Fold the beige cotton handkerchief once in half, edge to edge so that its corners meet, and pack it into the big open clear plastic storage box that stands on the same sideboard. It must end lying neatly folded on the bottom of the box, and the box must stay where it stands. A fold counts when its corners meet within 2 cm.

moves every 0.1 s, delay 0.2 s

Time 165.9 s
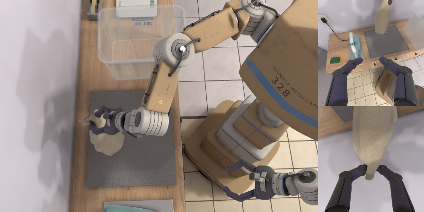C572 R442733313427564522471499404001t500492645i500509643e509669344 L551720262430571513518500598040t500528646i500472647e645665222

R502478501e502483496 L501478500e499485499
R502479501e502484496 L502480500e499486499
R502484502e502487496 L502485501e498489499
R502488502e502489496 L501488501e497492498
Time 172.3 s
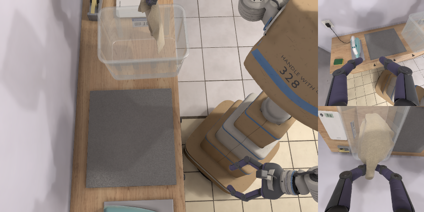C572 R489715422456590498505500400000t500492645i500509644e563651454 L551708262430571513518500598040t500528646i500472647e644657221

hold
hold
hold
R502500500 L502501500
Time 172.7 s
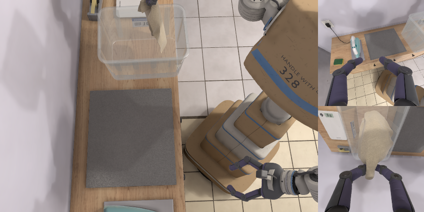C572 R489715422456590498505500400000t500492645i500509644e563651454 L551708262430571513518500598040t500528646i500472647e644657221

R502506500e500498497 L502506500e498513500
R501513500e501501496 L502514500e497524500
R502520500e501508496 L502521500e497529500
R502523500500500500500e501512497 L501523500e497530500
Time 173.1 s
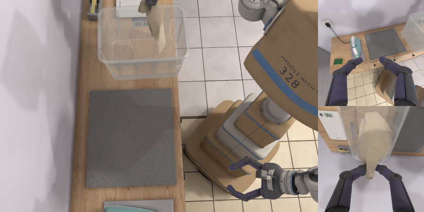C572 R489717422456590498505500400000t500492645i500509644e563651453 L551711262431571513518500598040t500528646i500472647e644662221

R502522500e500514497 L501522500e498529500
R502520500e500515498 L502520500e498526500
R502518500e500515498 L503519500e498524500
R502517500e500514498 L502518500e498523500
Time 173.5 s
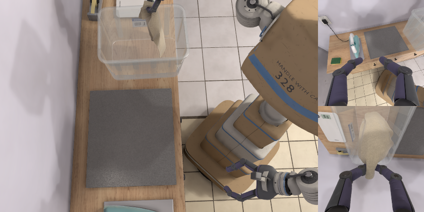C572 R489727422456590498505500400000t500492645i500509644e564657452 L551721262430571513518500598040t500528646i500472647e643674221

R502517501e500514498 L502518500e498523501
R502516501e500513497 L501517500e498522501
R502515500e501512496 L502515501e497521501
R502510500e501509496 L502510501e497518501
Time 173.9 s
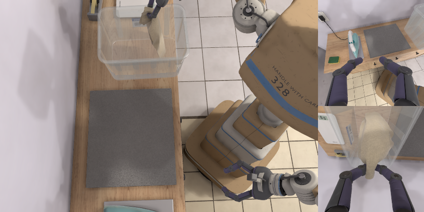C572 R489736422456590498505500400000t500492645i500509644e564663451 L551730262430571513518500598040t500528646i500472647e643684221

Re501502497 Le498511502
hold
hold
hold
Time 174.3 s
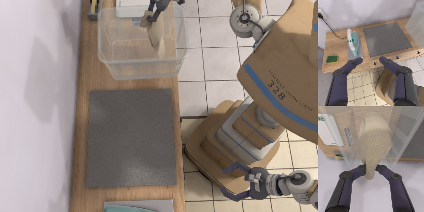C572 R489739422456590498505500400000t500492645i500509644e565664450 L551733262430571513518500598040t500528646i500472647e642689221

hold
hold
hold
hold
hold
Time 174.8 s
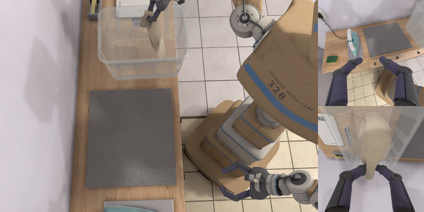C572 R489740422456590498505500400000t500492645i500509644e565664450 L551733263430571513518500598040t500528646i500472647e642689221

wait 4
R503499500500501500500
R504499501500503500500e498505502
R507499502500506499500e498510504
R509499503499509499500e497510503
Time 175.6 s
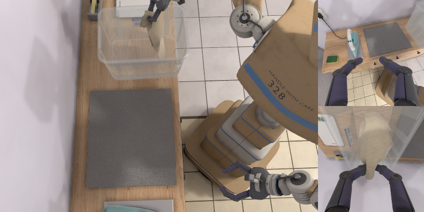C572 R489740422456590499503500400000t500492645i500509644e565665451 L551733262430571513518500598040t500528646i500472647e642689221

R510500503499510499500e498505502
R511502504499511498500
R512504503500511497500
R513505504500511497500
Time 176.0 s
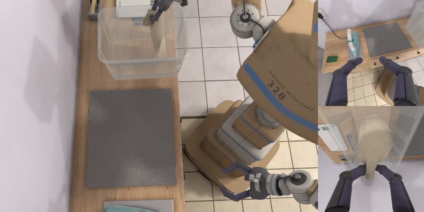C572 R493741423458591503489499401000t500492645i500509644e565667452 L551733263430571513518500598040t500528646i500472647e642689221

R514508504499511497500
R516511505499510496500
R516513505500507495500
R516515504500504495500
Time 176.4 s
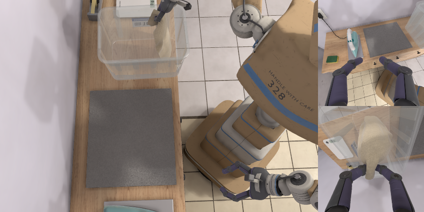C572 R499745425464593509473499404000t500492645i500509644e564666451 L551733262430571513518500598040t500528646i500472647e642689221

R515517503500503494500
R513518502499501494500
R510520502498500495500
R506521502498499496500
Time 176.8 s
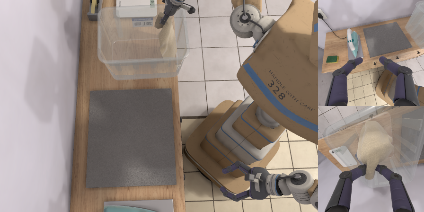C572 R505754427473596510469501405000t500492645i500509644e563668451 L551733262430571513518500598040t500528646i500472647e642689221

R501521500498498497500
R497521499499498498500t500515492i500481491
R492519498499497499500t500518490i500477488
R489518497500496499500t500515492i500481491
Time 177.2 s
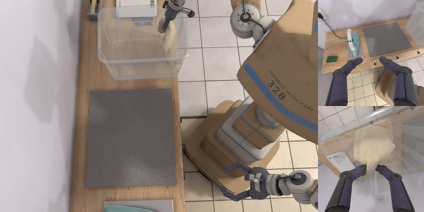C572 R505763427477597507471500404000t500492645i500509644e559673453 L551733263430571513518500598040t500528646i500472647e642689221

R486515496500495499500t500518490i500477488
R485513496500495499500t500517491i500478489e481513499
R484511496500495500500t500513493i500483492
R486509496500496501500
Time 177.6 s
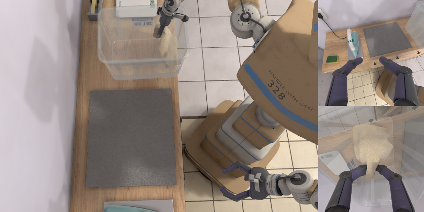C572 R498770425478598505477500403000t500492645i500509644e551678452 L551733262430571513518500598040t500528646i500472647e642689221

R490506497500497500500
R494502499501498500500
R497500499
R500499500500500501500
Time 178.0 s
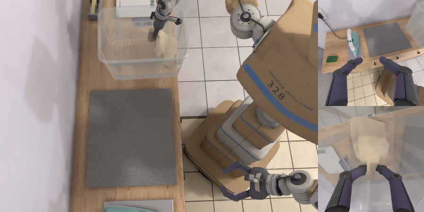C572 R493774424478597504482501402000t500492645i500509644e545680451 L551733263430571513518500598040t500528646i500472647e642689221

hold
hold
hold
hold
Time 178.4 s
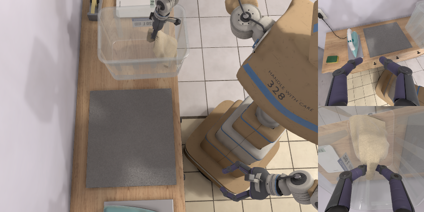C572 R493774424478597504482500402000t500492645i500509644e545681451 L551733263430571513518500598040t500528646i500472647e642689221

hold
R500496499500499500500
R497495499
R493493499500498500500
R489491498500496500500
R486492497500496500500
